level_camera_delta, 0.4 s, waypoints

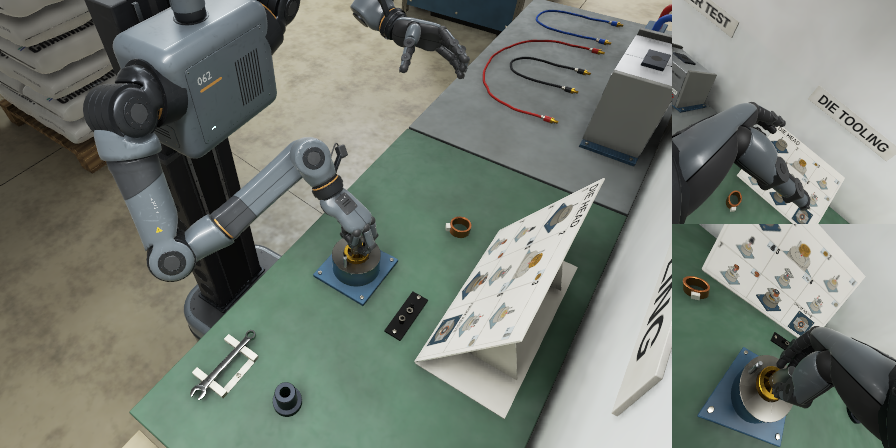R 24 814 656, 0 100 -1, 75 -1 -66, 23, tips 15 29 123, 25 68 125, 6 69 124, -13 41 58. L 180 513 858, 7 27 -96, -100 3 -6, 96, tips 17 13 122, 29 -106 123, 6 -107 125, -18 -107 121. Base. Camera 918, -2 76 65, 100 3 0

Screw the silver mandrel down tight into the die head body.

R497499498499398500504t501495500i500502500r500499504 L500500500 B500500500
